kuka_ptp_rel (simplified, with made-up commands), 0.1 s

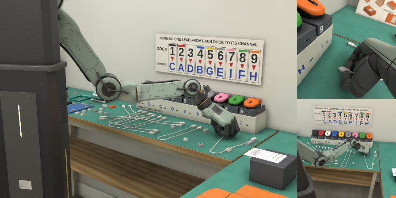R joints 69 26 67 -19 -56 61, 305 -676 -2, 32 -17 -93, -47 -88 0, 0, tips 22 42 128, 24 70 131, 8 53 80, -14 49 72. Torso joints 635. Base. Camera -1298 -672 552, 95 20 -24, 21 -98 0

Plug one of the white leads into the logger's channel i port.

PTP_REL {A1 -0.01, A2 0.03, A3 0.65, A4 0.14, A5 -0.64, A6 -0.25}
GRIP(0.0)
SET_middle({middle_x 0.0, middle_y 0.0, middle_z -1.3})
SET_ring({ring_x 0.0, ring_y 0.4, ring_z -1.0})
